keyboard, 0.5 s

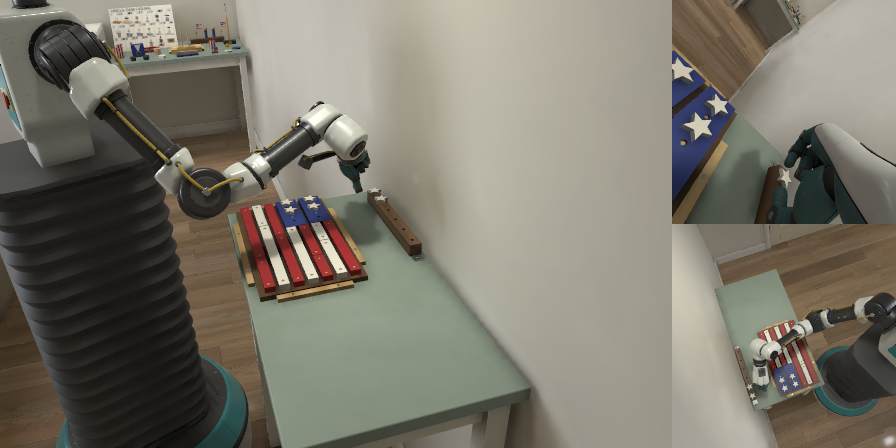R 27 581 1224, 28 94 19, -20 -14 97, 14, tips 17 26 107, 17 66 108, 7 43 74, -10 40 66, -21 39 59. Base. Camera 663, -2 49 87, 100 4 0

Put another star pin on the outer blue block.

> d39 f3 w6 k2 e2 l10 x3 thumb 1 2 0 middle -1 0 0
